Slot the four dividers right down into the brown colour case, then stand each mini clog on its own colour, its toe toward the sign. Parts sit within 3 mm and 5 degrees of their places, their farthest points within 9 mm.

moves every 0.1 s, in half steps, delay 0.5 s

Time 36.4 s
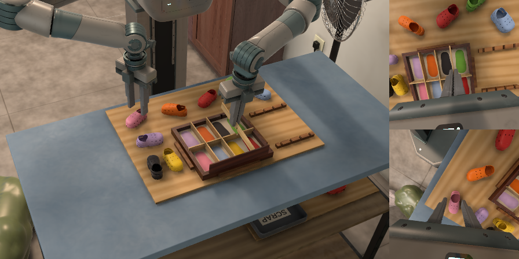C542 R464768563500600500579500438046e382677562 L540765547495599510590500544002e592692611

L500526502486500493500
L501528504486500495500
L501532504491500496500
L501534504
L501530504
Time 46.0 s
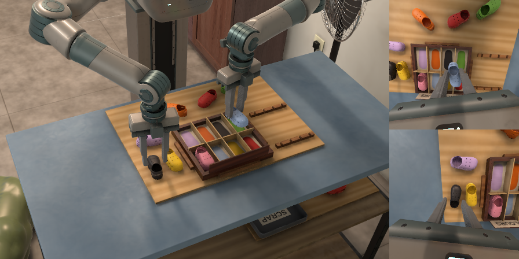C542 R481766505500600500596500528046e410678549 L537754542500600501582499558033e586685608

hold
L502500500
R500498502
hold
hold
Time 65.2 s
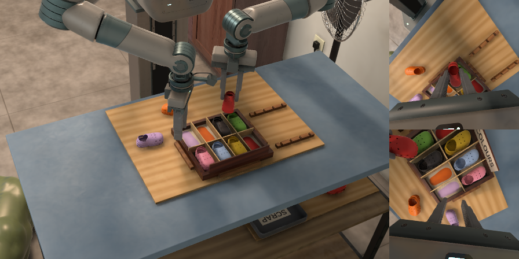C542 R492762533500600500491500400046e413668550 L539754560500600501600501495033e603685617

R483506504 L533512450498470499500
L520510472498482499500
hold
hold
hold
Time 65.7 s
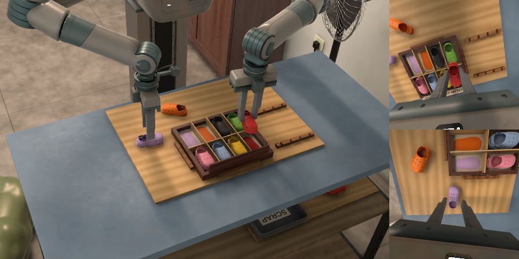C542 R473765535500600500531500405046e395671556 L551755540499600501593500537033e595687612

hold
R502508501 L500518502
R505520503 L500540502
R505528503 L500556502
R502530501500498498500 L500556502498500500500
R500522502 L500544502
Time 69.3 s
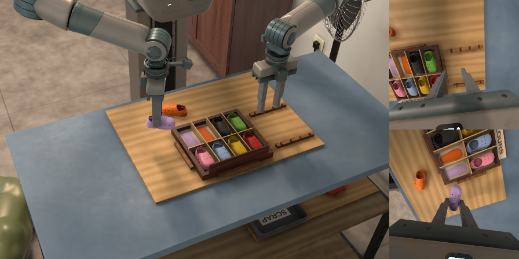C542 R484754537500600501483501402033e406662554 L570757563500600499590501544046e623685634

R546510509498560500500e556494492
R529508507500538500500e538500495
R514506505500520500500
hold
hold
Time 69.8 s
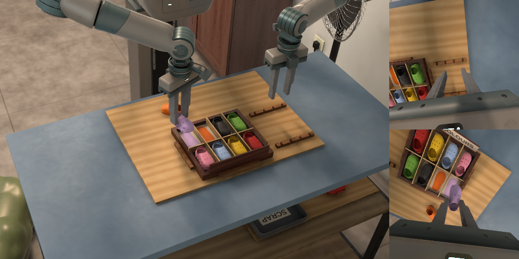C542 R500754539500600500423500437033e422658551 L577757576500600499590500544046e631685643

hold
hold
hold
L500500502
R499498502 L498500500
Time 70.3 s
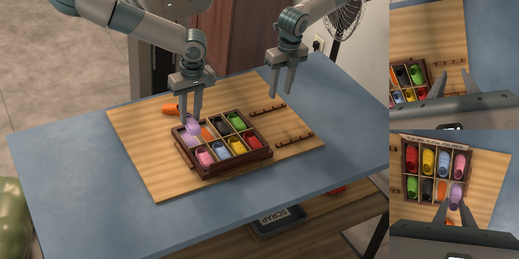C542 R505756540500600500410500456033e426658550 L577757576500600500590500544046e631685643

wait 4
R499518502
R499540502
R499556502500498500500
R500556500500498498500
R500544500
R500528502
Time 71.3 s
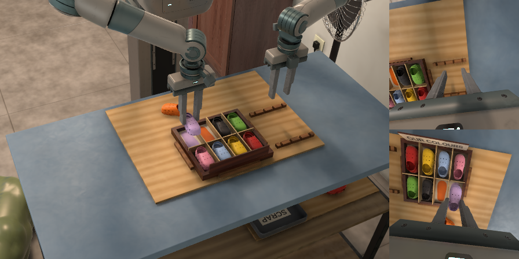C542 R505757540500600500410500455033e426658550 L577757576500600500590500544046e631686642

hold
R499504504
hold
hold
hold
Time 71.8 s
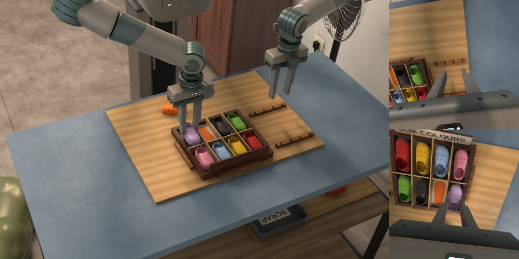C542 R505767540500600500411500455033e428664548 L577757576500600500590500544046e631686642

R500498502500500500513
hold
hold
hold
R499496502
R499486502
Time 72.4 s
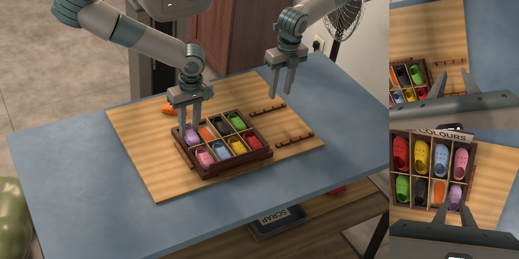C542 R505768540500600500411500455034e428665548 L577757576500600500590500544046e631686642

R498474507500496500500
R492466525500482500500
R484468551500462500500e485480508
R473478587500432500500e482482509
R465488616500410500500
R460500628500400502500
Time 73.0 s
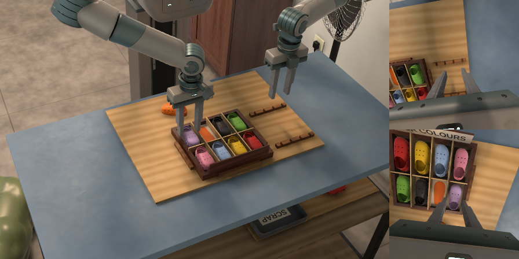C542 R505766540500600500411500454046e427664548 L577757576500600500590500544046e631686642

R461506623500404500500
R469512599500424502500
R477514572502446500500e504506499
R487512540502470501500e510504498
R495506520502486500500
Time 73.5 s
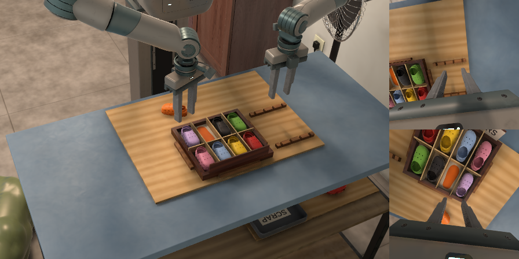C542 R500763558500600500442500418046e422660550 L577757576500600500590500544046e631686642

R498502509
R499500504500498500500
hold
hold
R500510502
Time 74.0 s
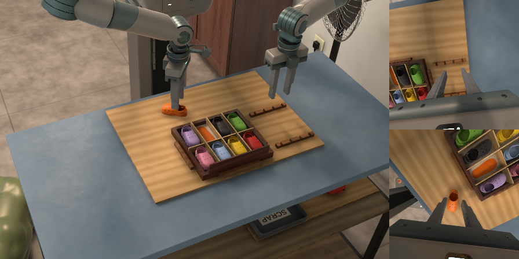C542 R495765572500600500477500403046e422661550 L577757576500600500590500544046e631686642

R503520503
R503528503
R502528501
R502522501
R500514502
R500508502
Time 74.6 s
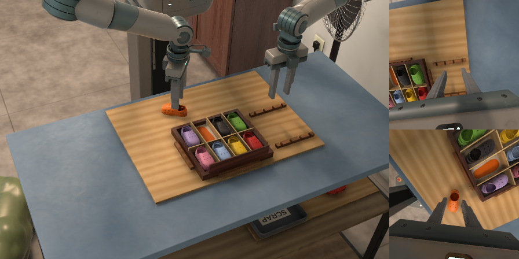C542 R495766572500600500478500402046e422662550 L577757576500600500590500544046e631686642

R499502502500500500483
hold
hold
hold
R500496502500500500496
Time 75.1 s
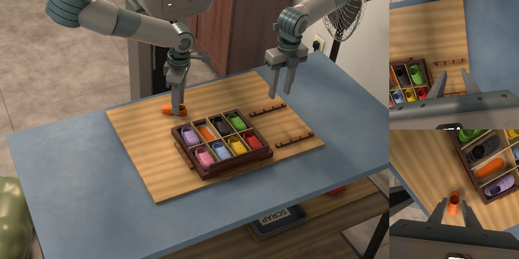C542 R496771572500600500478500402046e424665548 L577757576500600500590500544046e631686642

R500482502
R500462500
R500432500e487458516
R502412500500494500500e485446520
R510414491500472500500
R518432483500448500500
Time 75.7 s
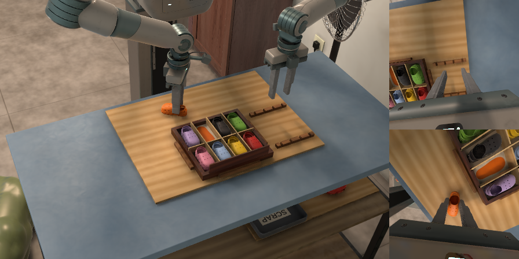C542 R496771572500600500478500402033e424665549 L577757576500600500590500544046e631686642

R528460470500422500500
R532480463500404500500e517508494
R535494458500392500500e524516490 L500500502
R537498458500388500500e528518489
R537498458498388500500e530522488
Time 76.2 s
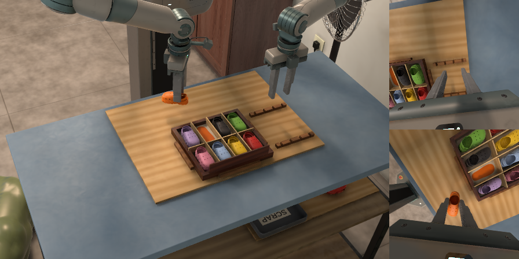C542 R497756571500600500491500400033e420656552 L577757576500600500590500544046e631686642

R537498458498388500500e530522488
R537498458500388498500e528524489
R539498457500388498500e528524489
R537500458500388498500e532526490
R537500458500388498500e532526490
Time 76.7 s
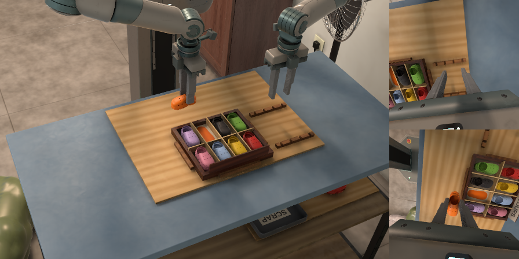C542 R504754562500600501562501421033e425659550 L577757576500600500590500544046e631686642

R535504460500394500500
R532506463498404500500
R524510473498426500500
R518510481498446499500
R508508492500468498500
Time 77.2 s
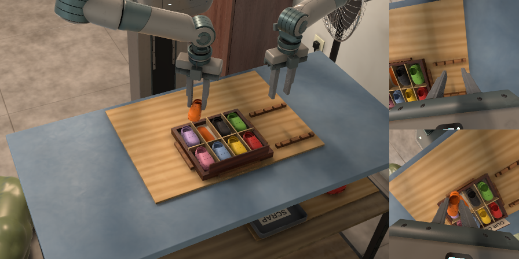C542 R512754552500600501600500491033e430663548 L577757576500600500590500544046e631686642

R503504497
hold
hold
hold
R500518502
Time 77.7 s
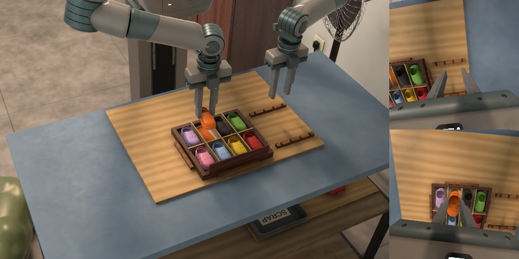C542 R517756546500600500591500542033e435668547 L577757576500600500590500544046e631686642

R500538502
R500554500e515528494
R500556500498500500500
R498544500
R499528502
R499514502
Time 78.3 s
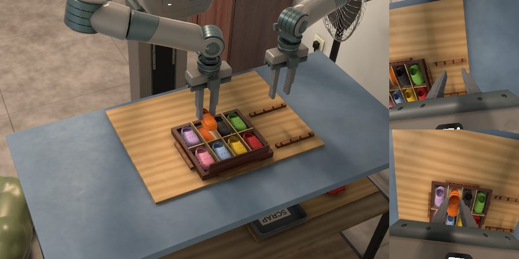C542 R518758546500600500590500544033e435670546 L577757576500600500590500544046e631686642

hold
hold
hold
R499498502500500500513
hold
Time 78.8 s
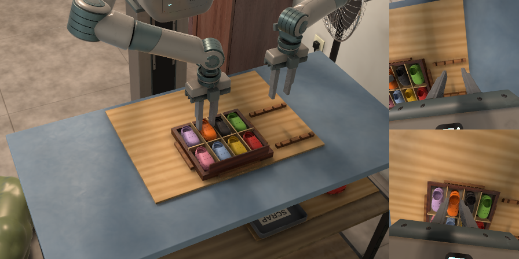C542 R518767546500600500590500544033e437674545 L577757576500600500590500544046e631686642

hold
hold
R500496502
R500482502
R497462503
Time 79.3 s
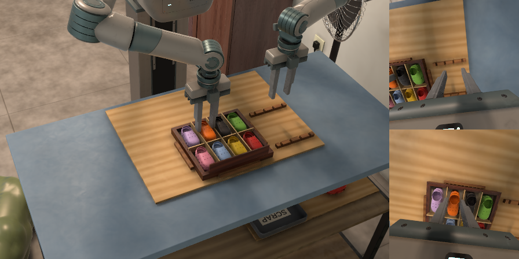C542 R518768546500600500590500544046e436674545 L577757576500600500590500544046e631686642

R484426508
R467398517500500500534
R445386528e439440520
R431392536e427444522
R434418533e435458521
R449446527e450476515
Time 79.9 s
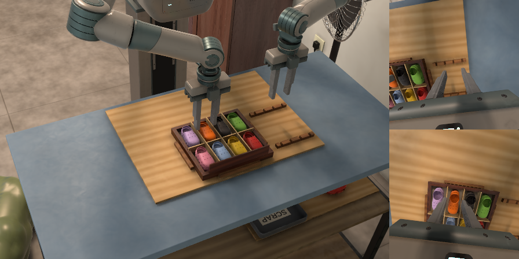C542 R517763546500600500590500544046e435671546 L578757576500600500590500544046e631686642

R469472516e473488509
hold
hold
hold
R499498504
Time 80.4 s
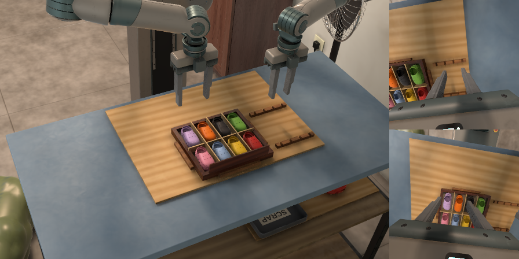C542 R505743552501600499590500544080e421661550 L577757576500600500590500544046e631686643

hold
hold
hold
hold
hold
hold
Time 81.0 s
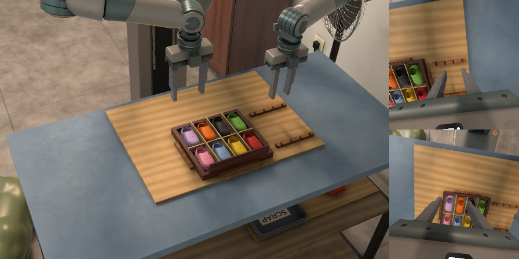C542 R503742553500600500590500544080e419660551 L577757576500600500590500544046e631686642

hold
hold
hold
hold
hold
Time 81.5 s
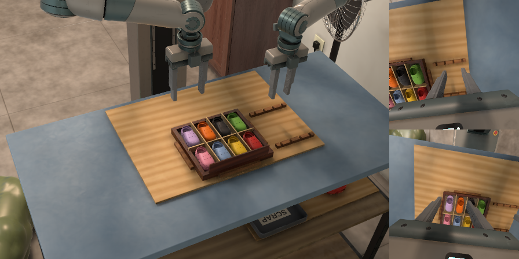C542 R503742553500600500590500544080e419660551 L577757576500600500590500544046e631686642

hold
hold
hold
hold
hold
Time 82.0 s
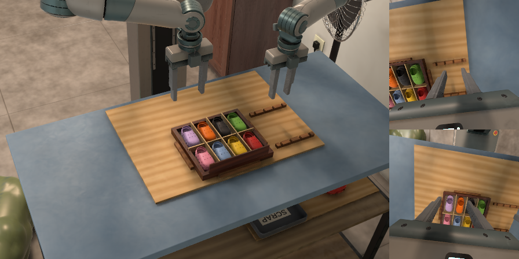C542 R503742553500600500590500544080e419660551 L577757576500600500590500544046e631686642

done
